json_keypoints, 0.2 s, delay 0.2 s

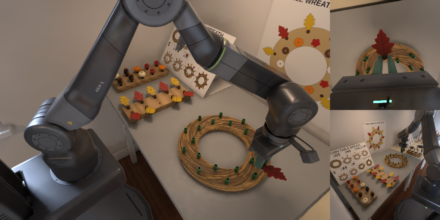R 488 -423 98, 0 0 -100, -98 20 0, 13. Base. Camera 71 -503 618, 46 58 -67, 77 -64 -3
{"arm": {"points": [487.7, -423.2, 217.8, 503.9, -426.4, 97.9, 471.6, -419.9, 97.8]}, "base": [0.0, 0.0, 0.000]}

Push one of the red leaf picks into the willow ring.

{"arm": {"points": [482.4, -421.2, 214.3, 497.3, -424.1, 94.3, 467.8, -418.2, 94.3]}, "base": [-0.1, 0.1, 0.000]}
